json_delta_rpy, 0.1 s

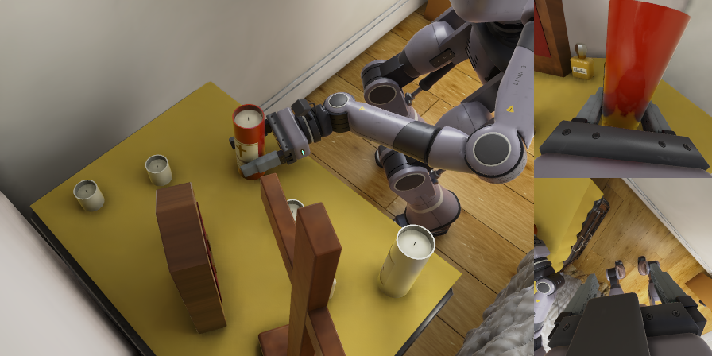R 450 27 221, 0 0 -100, 0 -100 0, 94. L 590 339 57, 94 26 -20, 27 -96 -1, 60. Camera 575 897 823, -3 -55 -84, -100 8 -2

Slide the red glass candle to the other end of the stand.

{"left": {"position": {"x": 2.7, "y": -4.6, "z": 3.0}, "grip": 0.54}}
